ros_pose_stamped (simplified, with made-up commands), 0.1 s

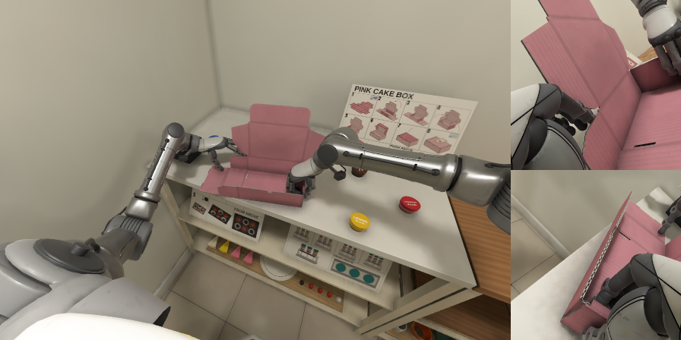R 605 72 893, 4 -18 -98, -20 96 -19, 5, tips 17 43 133, 24 63 134, 6 65 132, -12 65 131. L 645 376 904, 21 -46 -86, -62 62 -48, 98, tips 10 2 134, 24 -112 135, 7 -113 135, -12 -113 131. Base. Head 25 43. Camera 130 35 1435, 66 30 -69, 42 -91 0
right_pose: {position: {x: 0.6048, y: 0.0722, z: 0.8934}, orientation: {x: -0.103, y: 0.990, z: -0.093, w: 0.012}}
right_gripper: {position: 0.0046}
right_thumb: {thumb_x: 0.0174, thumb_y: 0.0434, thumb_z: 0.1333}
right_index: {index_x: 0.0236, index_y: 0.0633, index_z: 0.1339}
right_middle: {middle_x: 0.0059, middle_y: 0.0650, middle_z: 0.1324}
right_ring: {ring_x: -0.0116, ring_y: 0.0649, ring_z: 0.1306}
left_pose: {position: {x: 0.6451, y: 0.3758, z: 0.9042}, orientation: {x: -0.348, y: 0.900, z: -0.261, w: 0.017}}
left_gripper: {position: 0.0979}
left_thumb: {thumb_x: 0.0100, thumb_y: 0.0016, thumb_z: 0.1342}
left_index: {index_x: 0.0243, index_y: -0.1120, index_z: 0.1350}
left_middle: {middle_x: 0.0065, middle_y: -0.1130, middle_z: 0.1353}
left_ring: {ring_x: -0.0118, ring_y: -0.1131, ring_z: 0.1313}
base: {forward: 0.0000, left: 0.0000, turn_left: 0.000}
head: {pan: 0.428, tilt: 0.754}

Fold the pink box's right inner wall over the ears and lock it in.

right_pose: {position: {x: 0.5816, y: 0.0753, z: 0.8904}, orientation: {x: -0.078, y: 0.992, z: -0.095, w: 0.005}}
right_gripper: {position: 0.0000}
right_thumb: {thumb_x: 0.0205, thumb_y: 0.0726, thumb_z: 0.1191}
right_index: {index_x: 0.0224, index_y: 0.0518, index_z: 0.1298}
right_middle: {middle_x: 0.0066, middle_y: 0.0628, middle_z: 0.1311}
right_ring: {ring_x: -0.0115, ring_y: 0.0617, ring_z: 0.1295}
left_pose: {position: {x: 0.6379, y: 0.3717, z: 0.8979}, orientation: {x: -0.325, y: 0.907, z: -0.266, w: 0.006}}
left_gripper: {position: 0.1020}
left_thumb: {thumb_x: 0.0095, thumb_y: 0.0052, thumb_z: 0.1341}
left_index: {index_x: 0.0245, index_y: -0.1130, index_z: 0.1347}
left_middle: {middle_x: 0.0065, middle_y: -0.1132, middle_z: 0.1353}
left_ring: {ring_x: -0.0114, ring_y: -0.1132, ring_z: 0.1313}
base: {forward: 0.0000, left: -0.0001, turn_left: 0.000}
head: {pan: 0.426, tilt: 0.755}
